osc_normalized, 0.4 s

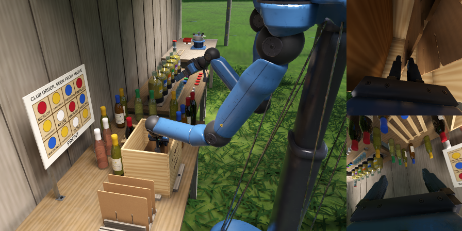R 443 -392 454, 70 -34 -63, 44 90 0, 94. L 495 -120 190, -1 -58 -81, 100 0 -1, 20. Base. Camera 200 920 922, 20 -86 -47, -98 -22 -2

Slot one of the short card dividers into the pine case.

[0.000, 0.000, 0.000, 0.000, 0.000, 0.000, -1.00, 0.024, 0.109, 0.372, 0.018, 0.004, 0.161, 0.49, 0.000, 0.000, 0.000]
